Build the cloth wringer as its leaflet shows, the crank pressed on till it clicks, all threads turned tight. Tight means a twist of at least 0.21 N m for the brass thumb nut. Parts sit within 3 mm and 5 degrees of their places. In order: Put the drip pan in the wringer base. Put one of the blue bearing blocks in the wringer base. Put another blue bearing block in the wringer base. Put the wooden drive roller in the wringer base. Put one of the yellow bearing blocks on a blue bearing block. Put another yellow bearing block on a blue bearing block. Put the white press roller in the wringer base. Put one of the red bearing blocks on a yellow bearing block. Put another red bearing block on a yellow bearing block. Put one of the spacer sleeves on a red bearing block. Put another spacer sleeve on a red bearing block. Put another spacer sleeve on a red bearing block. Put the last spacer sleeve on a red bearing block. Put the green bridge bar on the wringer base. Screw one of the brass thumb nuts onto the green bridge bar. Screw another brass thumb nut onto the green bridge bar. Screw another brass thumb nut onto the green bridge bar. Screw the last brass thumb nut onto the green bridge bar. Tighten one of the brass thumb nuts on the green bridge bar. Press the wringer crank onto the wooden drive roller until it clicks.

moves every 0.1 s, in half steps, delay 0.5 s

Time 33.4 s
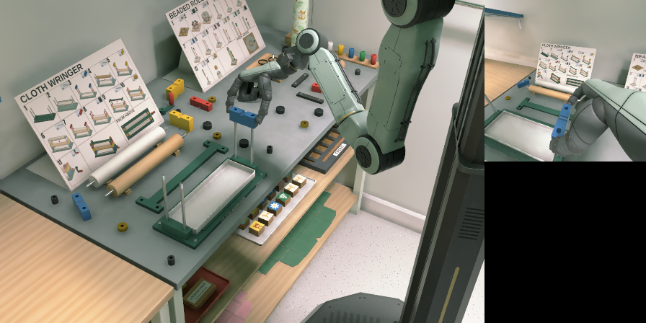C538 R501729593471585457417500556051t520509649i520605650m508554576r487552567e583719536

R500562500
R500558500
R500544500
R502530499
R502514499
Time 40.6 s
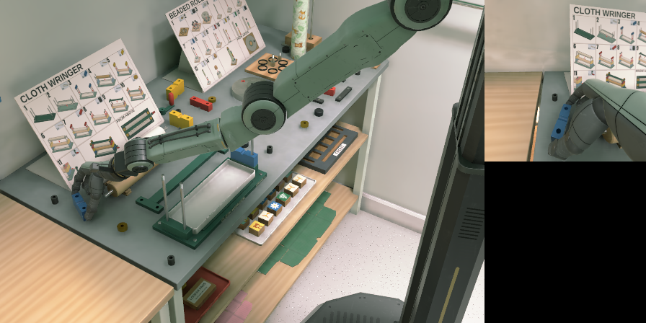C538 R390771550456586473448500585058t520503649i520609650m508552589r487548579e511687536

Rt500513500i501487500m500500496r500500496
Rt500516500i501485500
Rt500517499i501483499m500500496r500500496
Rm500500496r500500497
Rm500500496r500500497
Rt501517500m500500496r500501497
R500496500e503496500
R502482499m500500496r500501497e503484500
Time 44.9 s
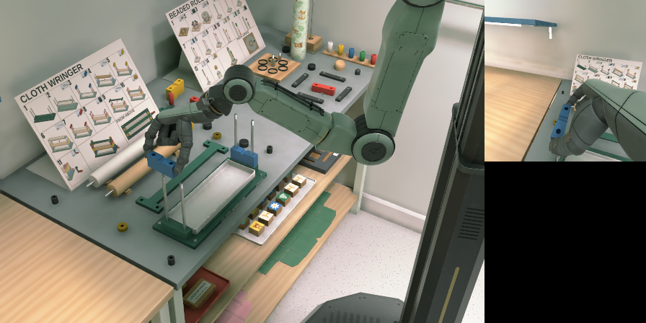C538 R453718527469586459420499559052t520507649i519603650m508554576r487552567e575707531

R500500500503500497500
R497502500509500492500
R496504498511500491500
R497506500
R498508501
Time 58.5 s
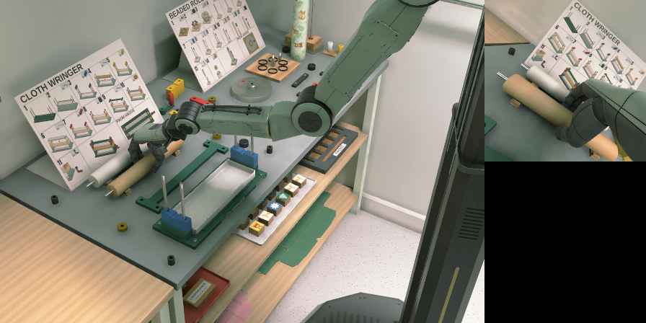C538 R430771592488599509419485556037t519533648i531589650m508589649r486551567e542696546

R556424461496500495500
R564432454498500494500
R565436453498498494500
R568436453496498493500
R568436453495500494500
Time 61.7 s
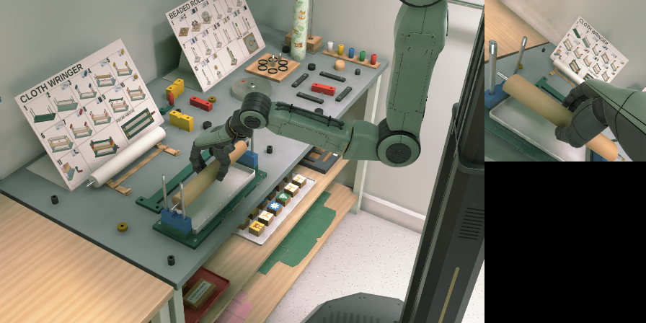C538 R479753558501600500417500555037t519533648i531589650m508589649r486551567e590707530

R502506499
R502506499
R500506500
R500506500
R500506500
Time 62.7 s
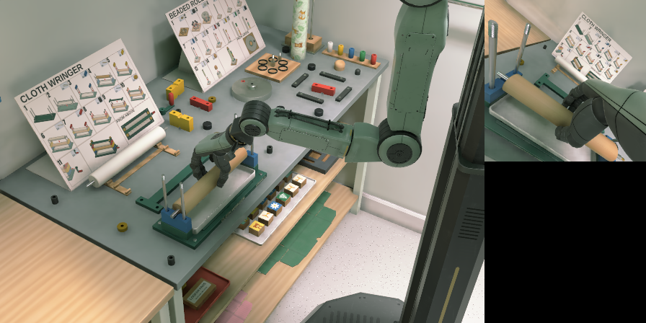C538 R479758558501600500417500555037t519533648i531589650m508589649r486551567e591707530

Rt500499500i500501500m501500500
Rm500501500
hold
R500498500t500500499i500501500m500501500
Rt500499500i500502500m500502500
Rt500493500i500506500m500506500r500499502
Rt500487500i500507500m500507500r500499506
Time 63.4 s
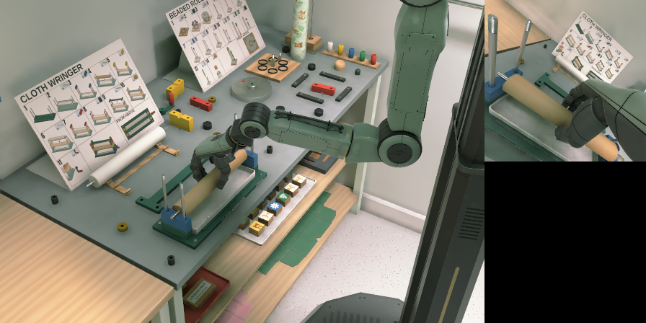C538 R479759558500600500417500555039t520531648i531589650m508590650r486551567e591707530

Rt500490500i500504500m500504500r501499506
R500492500r501499507
R501470502i500498500m500498500r500499506
R502444506i500497500r500499505
R503422516m500497500r500499503
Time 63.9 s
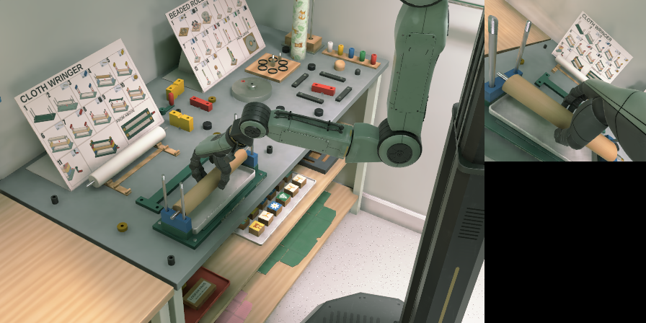C538 R479759558500600500417500555050t519526648i531594650m508595650r486551568e591707530

R505410527
R506412542500498500500
R509418558
R511426569
R512436576499498498500
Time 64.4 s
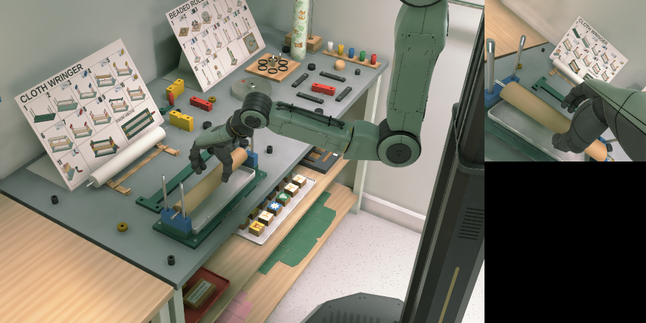C538 R479750559500600501417500555059t519518648i531595650m508596650r486549579e590707530

R513448583
R513456591502498499500
R515460592
R516464594500498500500
R515466595
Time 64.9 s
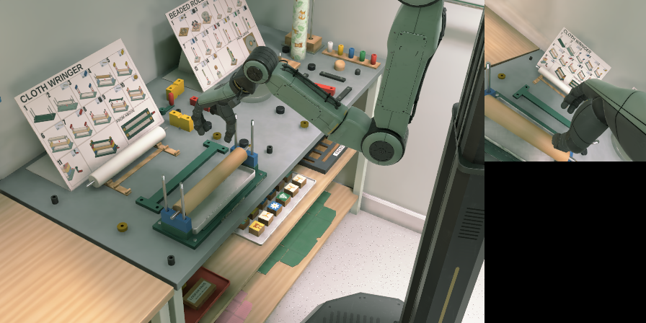C538 R481727574500600500416500554057t519518648i531594650m508594650r487548579e583707532

R515466595
R516466594502498499500
R516466594
R515468595
R515470586501498502500
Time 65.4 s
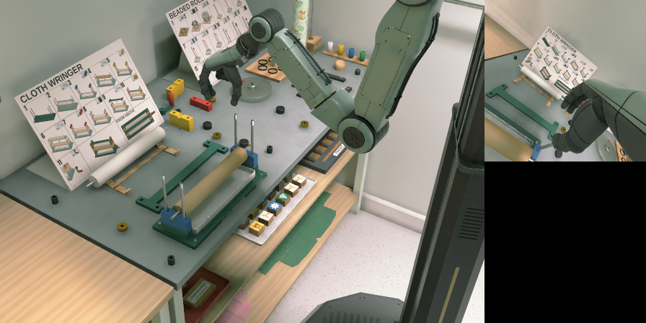C538 R485716599500600499415500552057t519518648i531594650m508594650r487548579e571706541

R511474569
R507482546
R503492519502500499500
hold
hold
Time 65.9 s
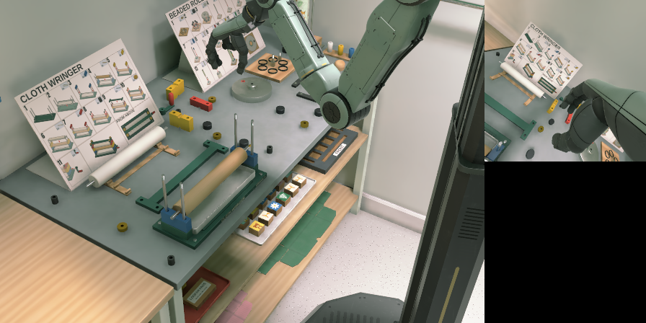C538 R490706625500600500414500551057t519518648i531594650m508594650r487548579e562700559

hold
hold
R500502500
hold
hold
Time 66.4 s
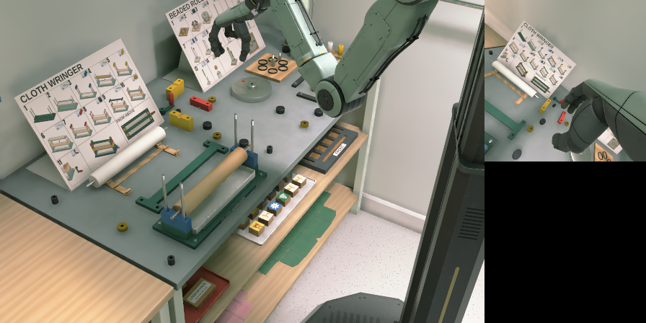C538 R491703634500600500413500550057t519518648i531594650m508594650r487548579e560697567

hold
hold
B508500500
B521500500
B531500500
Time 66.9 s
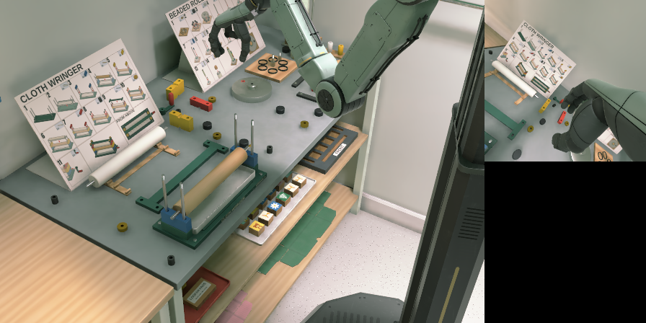C538 R491704634500600500414500550057t519518648i531594650m508594650r487548579e560697566

B533500500
B526500500
B512500499
hold
hold
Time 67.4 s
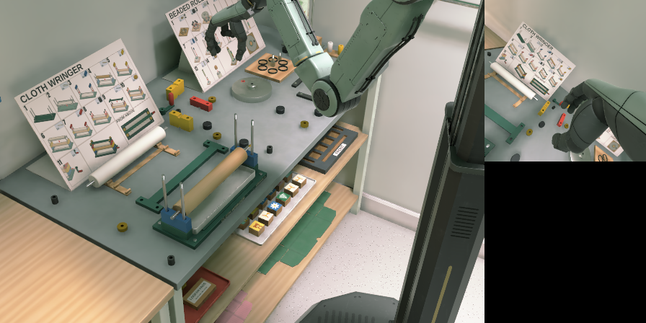C538 R487703635499600500414499550057t519518648i531594650m508594650r487548579e556697567

hold
hold
hold
hold
hold
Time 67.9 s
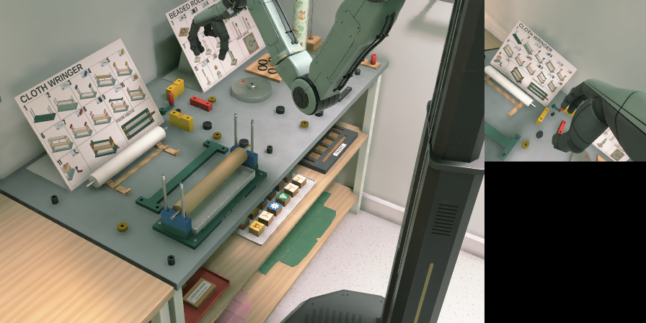C538 R477703637500600500414500550057t519518648i531594650m508594650r487548579e546697570

hold
hold
hold
Rt500497501i499505501m500495498
Rt500488502i496515502m498476485
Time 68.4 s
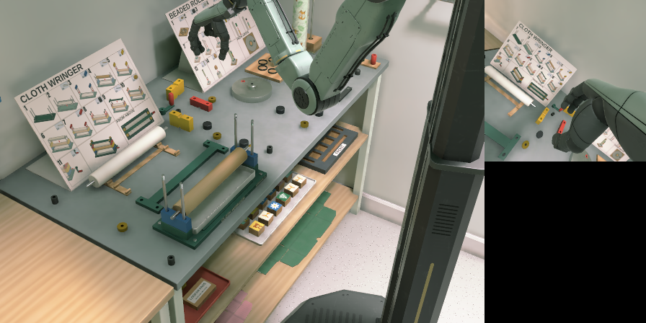C538 R477704637500600500414500550057t519518648i531594650m508594650r487548579e546697570

Rt500478501i493520501m499462462
Rt500475499i493523498m500468452
Rt500482497i493516496m502484463
Rm501497484
Rm500498492
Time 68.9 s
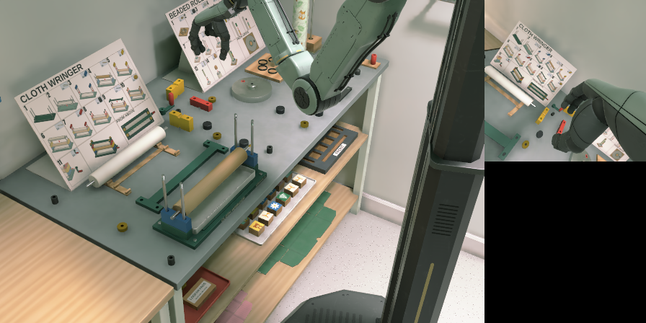C538 R477704637500600500414500550059t519516649i530598651m508590648r487548579e546697570

Ri499501500m500500494
hold
Rt501504501i500495502
R498496501498506501500t500509501i500489502
R498492504495514504500t500509501i500489501
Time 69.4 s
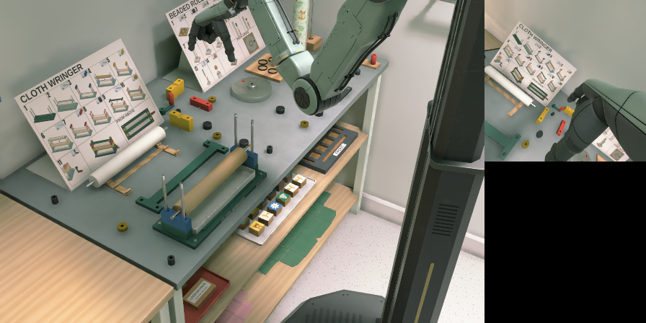C538 R477704637500600500414500550082t519488647i520625648m508552595r487548579e546697570

R495490512493524504500t500507501i500495500
R489492525491532505500
R482498534491534508500t500502500i499500500
R478504542492534509500i500499500
R473508549492536509500
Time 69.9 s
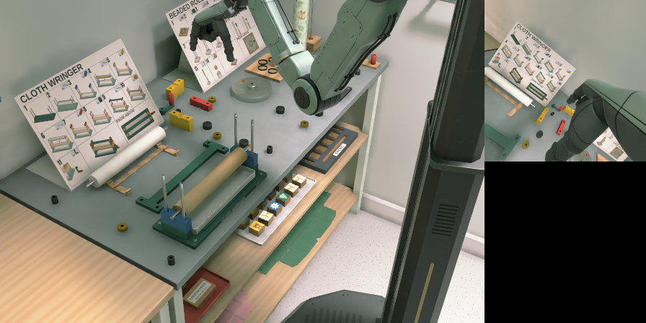C538 R477703637499600499415500553072t520494648i520617650m508552590r487548579e546697570

R470512554493536511500
R467518560496536511500
R465522564496536511500
R463524568496536511500
R461524569498534513500
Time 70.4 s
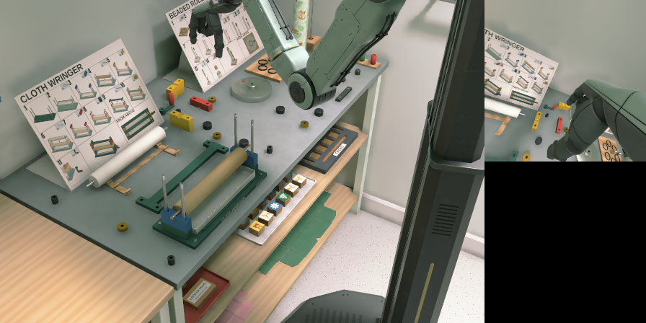C538 R472702646491599492435500576065t520499649i519614650m508552590r487548579e543695573

R460524568498534513500
R460526568499536511500
R462526566502536512500
R463524565502536514500
R463522562502536514500
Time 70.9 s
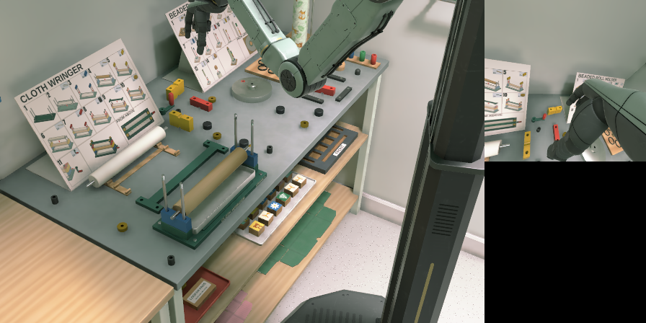C538 R462708663478597491465501594065t520499649i520614650m508552590r487548579e537690579

R465522558503536513500
R469520550505536512500
R474518543505536512500
R477514535505536512500
R481512527506536513500
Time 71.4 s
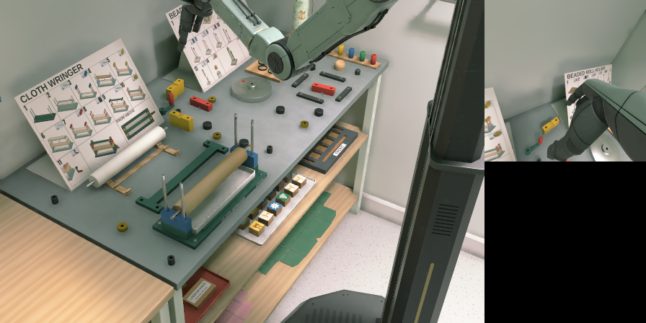C538 R450715682464593498498501600065t520499649i520614650m508552590r487548579e529682587

R487508516506532510500
R495504507505524506500
R497500503504514505500
R500502500501506502500
hold
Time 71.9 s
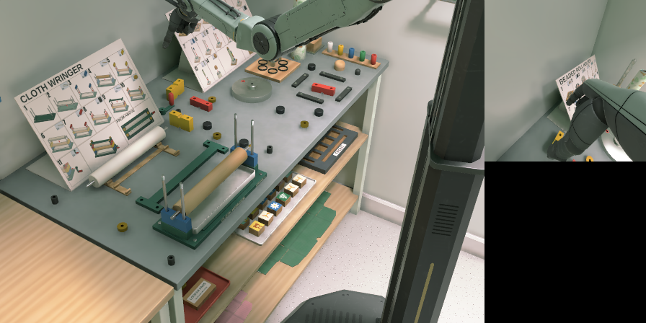C538 R442720695456589514532501595065t520499649i520614650m508552590r487548579e520671593

hold
hold
R500504500
R500514500e500514500
R500526500e500530500
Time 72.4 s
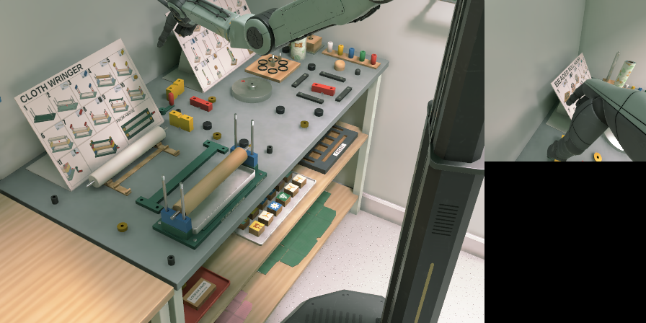C538 R441721697454586524546500589065t520499649i520614650m508552590r487548579e516667593

R500538500e500540500
R500548500e500540500
R500550500e500538500
R500544500e500538500
R500538500e500540500
R500538500e500540500
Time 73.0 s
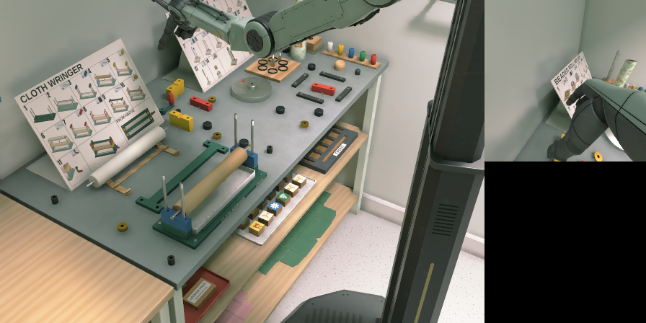C538 R441724697454586524546500589065t520499649i520614650m508552590r487548579e516670593

R500538500e500540500
R500538500e500540500
R500538500e500540500
R502540499e500540500
R500536500e500538500
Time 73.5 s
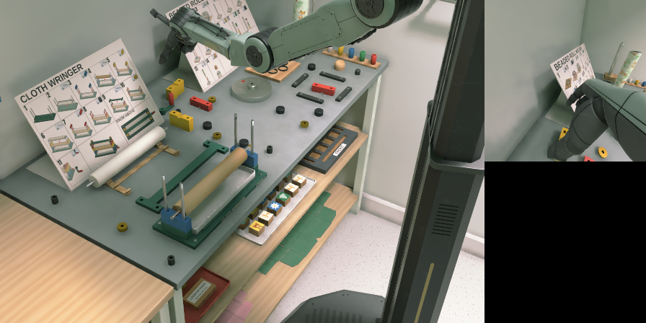C538 R441737698454586524546500589065t520499649i520614650m508552590r487548579e516681593

R500536500e500538500
R499536498e500538500
R499534498e500540500
R500526500e502542499
R502514499e502528499
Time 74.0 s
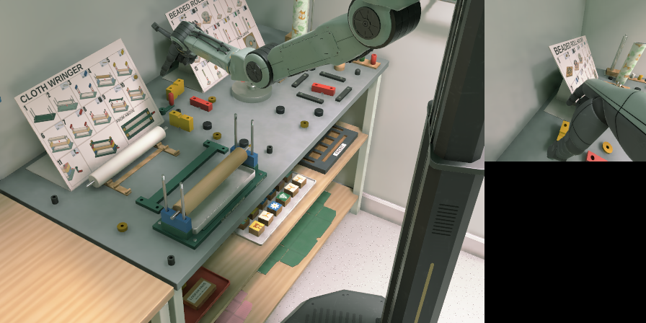C538 R441748698454586524546500589065t520499649i520614650m508552590r487548579e516692593

Re500508500
R500500500
hold
hold
hold
